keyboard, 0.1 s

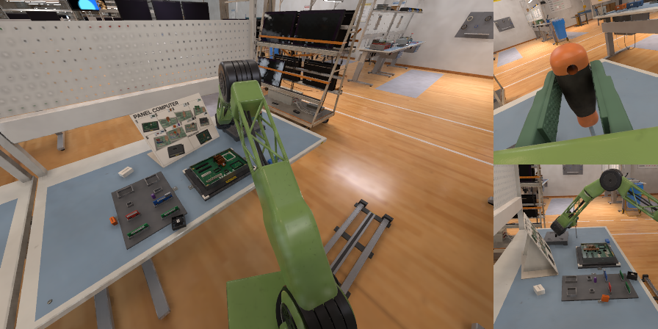R 91 450 969, 98 -7 17, 17 -1 -99, 33. Base. Camera 618, 0 66 75, 100 0 0

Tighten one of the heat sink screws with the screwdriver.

> a10 f5 s1 k1 j5 x5
